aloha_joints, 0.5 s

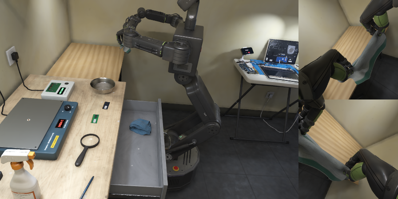R joints 77 74 -69 99 72 -65 13, 526 -420 243, 2 -13 -99, 98 18 0, 1, tips 14 31 124, 21 47 124, 4 47 126, -13 47 122, -28 49 109. L joints 91 -14 -85 66 58 -72 68, 502 -244 243, -4 -11 -99, -95 32 0, 0, tips 16 -34 124, 21 -49 125, 3 -47 125, -13 -47 121, -27 -49 109. Torso joints 412. Base. Camera 6 1383 876, 13 -82 -56, -97 -21 10
[1.582, -0.250, -1.481, 1.158, 1.011, -1.256, 1.184, 0.00, 0.016, -0.034, 0.124, 0.021, -0.049, 0.125, 0.003, -0.047, 0.125, -0.013, -0.047, 0.121, -0.027, -0.049, 0.109, 1.352, 1.299, -1.197, 1.736, 1.260, -1.136, 0.232, 0.01, 0.014, 0.031, 0.124, 0.021, 0.047, 0.124, 0.004, 0.047, 0.126, -0.013, 0.047, 0.122, -0.028, 0.049, 0.109, 0.412, 0.000, 0.000, 0.000]

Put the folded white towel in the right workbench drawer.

[1.584, -0.241, -1.479, 1.177, 1.010, -1.261, 1.192, 0.00, 0.021, -0.077, 0.099, 0.017, -0.023, 0.111, 0.006, -0.035, 0.118, -0.013, -0.047, 0.121, -0.027, -0.050, 0.109, 1.354, 1.303, -1.195, 1.747, 1.258, -1.140, 0.238, 0.00, 0.021, 0.076, 0.100, 0.017, 0.023, 0.110, 0.005, 0.035, 0.118, -0.013, 0.047, 0.122, -0.028, 0.049, 0.109, 0.412, -0.055, 0.072, 0.015]
